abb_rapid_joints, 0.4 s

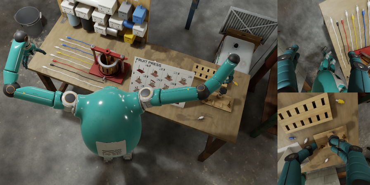R joints 93 122 -91 58 -71 93 -95, 210 -773 202, -2 -2 -100, -62 -78 3, 36, tips 0 -27 146, 12 26 146, -12 26 147. L joints 105 108 -62 98 -68 113 -30, 361 469 315, 1 0 -100, 64 -77 1, 126, tips 0 75 145, 12 -74 147, -12 -74 147. Torso joints 458. Base. Camera -621 -98 1771, 44 -5 -90, -7 -100 3
T_ROB_R: MoveAbsJ [93.5,122.4,-91.4,58.3,-71.1,93.2,-95.4], vmax, fine, tool0;
T_ROB_R: g_MoveTo 35.7;
T_ROB_R: Set_thumb [0.0,-26.9,145.6];
T_ROB_R: Set_index [11.5,25.9,146.5];
T_ROB_R: Set_middle [-11.5,25.9,146.7];
T_ROB_L: MoveAbsJ [105.4,107.7,-62.3,97.6,-68.0,113.4,-29.6], vmax, fine, tool0;
T_ROB_L: g_MoveTo 126.1;
T_ROB_L: Set_thumb [0.0,75.1,145.4];
T_ROB_L: Set_index [11.5,-74.0,146.6];
T_ROB_L: Set_middle [-11.5,-74.0,146.6];
Set_torso [457.5];
Set_base [0.0,0.0,0.0];

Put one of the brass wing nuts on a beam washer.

T_ROB_R: MoveAbsJ [92.8,123.0,-107.8,46.3,-60.7,85.2,-124.0], vmax, fine, tool0;
T_ROB_R: Set_thumb [0.0,-26.8,146.0];
T_ROB_R: Set_index [11.5,25.5,146.2];
T_ROB_R: Set_middle [-11.5,26.4,146.2];
T_ROB_L: MoveAbsJ [105.4,107.7,-62.3,97.6,-68.1,113.4,-29.5], vmax, fine, tool0;
